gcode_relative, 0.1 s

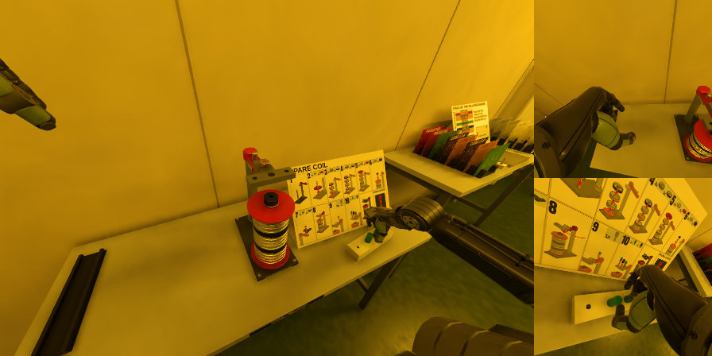R 336 -535 83, 0 1 -100, 87 -50 -1, 19, tips 17 23 106, 17 71 108, 6 43 74, -10 40 66, -21 39 60. L 359 100 550, 22 -30 -93, -90 -42 -8, 29, tips 15 -16 125, 15 -77 125, 6 -43 74, -10 -41 66, -21 -39 60. Base. Head -23 34. Camera 101 -37 587, 76 -33 -55, -40 -92 0

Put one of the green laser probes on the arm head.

T1 G91 G1 X-1.0 Y-0.5 Z-6.1 A0.0 B0.0 C0.0 S19.2
T2 G91 G1 X0.0 Y0.0 Z0.0 A0.0 B0.0 C0.0 S29.2
